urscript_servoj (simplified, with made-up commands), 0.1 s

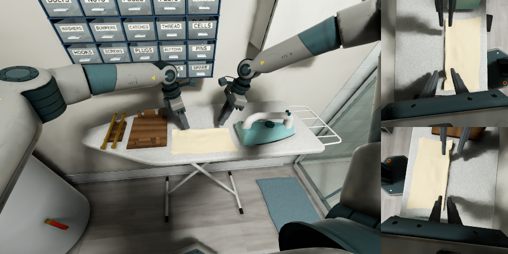R joints -51 136 26 105 -53 41 -50, 593 -321 938, 6 26 -96, 97 -23 0, 16. L joints 95 1 -102 74 -75 66 -24, 632 -159 936, -2 -26 -97, -100 7 0, 40. Torso joints 694. Base. Camera 135 -27 1422, 67 -21 -71, -30 -95 0
right: servoj([-0.8897, 2.3662, 0.4465, 1.8340, -0.9222, 0.7119, -0.8682])
right: rq_move(223)
left: servoj([1.6645, 0.0191, -1.7810, 1.2979, -1.3162, 1.1523, -0.4121])
left: rq_move(175)
set_torso([0.694])
set_base([0.000, 0.000, 0.0000])

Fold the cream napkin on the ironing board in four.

right: servoj([-0.7606, 2.3318, 0.4142, 1.9167, -0.9216, 0.7656, -0.8362])
left: servoj([1.7368, 0.0106, -1.8278, 1.4236, -1.3761, 1.0823, 0.0496])
set_base([0.000, 0.000, -0.0003])
